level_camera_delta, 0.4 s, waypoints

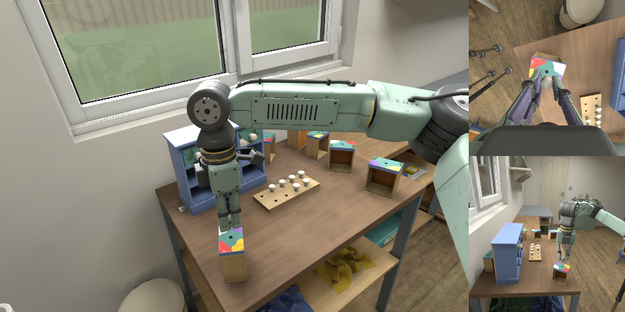R -50 370 406, 0 100 0, -28 0 96, 19. Base. Camera 528, -5 48 87, 100 10 0

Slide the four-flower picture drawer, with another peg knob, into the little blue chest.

R500541500500500500481 B500500500
